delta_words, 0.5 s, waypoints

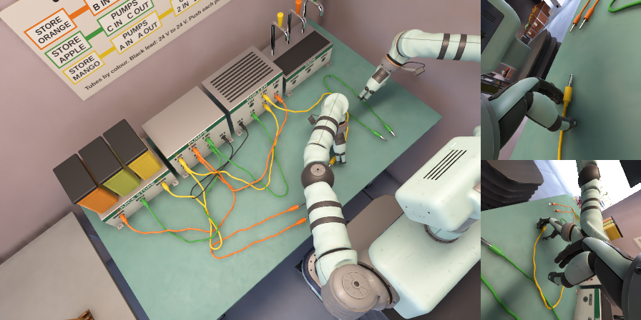R 336 956 624, -8 99 8, -77 -1 -63, 19, tips 13 23 104, 18 55 105, 4 55 105. L 237 1091 469, 9 100 1, -20 1 98, 40, tips 13 -13 104, 18 -65 105, 3 -65 105. Base. Camera 1104, -10 92 39, 99 10 0

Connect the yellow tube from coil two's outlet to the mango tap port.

R near 2 ccw 1 close 1t500500500i500500500m501500500 L left 2 up 50 near 2 tipaway 0 close 1t500499500i499500500m500500500
